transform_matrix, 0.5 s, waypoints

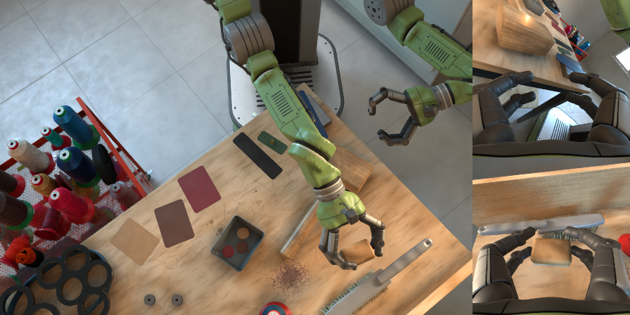R 816 93 85, 77 35 -53, 41 -91 0, 43, tips 18 -32 142, 18 27 140, -18 39 142, -18 -39 142. L 493 180 36, 18 -93 -32, -76 -34 56, 50, tips 18 33 132, 18 -33 132, -18 -32 132, -18 33 132. Camera 958 -73 1051, -37 -8 -92, 5 99 -11
right matrix: 0.485 0.409 0.773 0.816 0.214 -0.913 0.348 0.093 0.848 -0.004 -0.530 0.085; gripper: 0.043; thumb: 0.018 -0.032 0.142; index: 0.018 0.027 0.140; middle: -0.018 0.039 0.142; ring: -0.018 -0.039 0.142
left matrix: 0.629 -0.757 0.177 0.493 -0.147 -0.339 -0.929 0.180 0.763 0.559 -0.324 0.036; gripper: 0.050; thumb: 0.018 0.033 0.132; index: 0.018 -0.033 0.132; middle: -0.018 -0.032 0.132; ring: -0.018 0.033 0.132

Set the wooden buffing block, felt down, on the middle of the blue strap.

right matrix: 0.481 0.409 0.775 0.720 0.220 -0.912 0.345 0.075 0.849 0.005 -0.529 0.134; thumb: 0.018 -0.031 0.142; index: 0.018 0.026 0.140; middle: -0.018 0.027 0.140; ring: -0.018 -0.027 0.140
left matrix: 0.627 -0.760 0.173 0.493 -0.146 -0.333 -0.932 0.180 0.765 0.558 -0.320 0.036; ring: -0.018 0.033 0.131
